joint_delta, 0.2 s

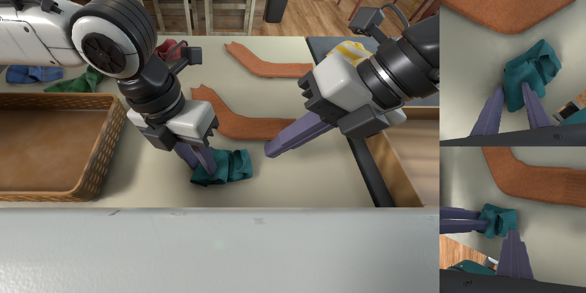R joints 115 62 -99 138 -65 63 -106, 296 -99 860, 0 47 -88, -1 -88 -47, 0. L joints 96 35 -90 128 102 -75 70, 290 37 800, -11 -24 -96, -37 -89 27, 34. Torso joints 194. Base. Head 0 60. Camera 136 0 1146, 50 0 -87, 0 -100 0

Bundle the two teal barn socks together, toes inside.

R500500500499501501499501 L479522505500502521475490 B500500500
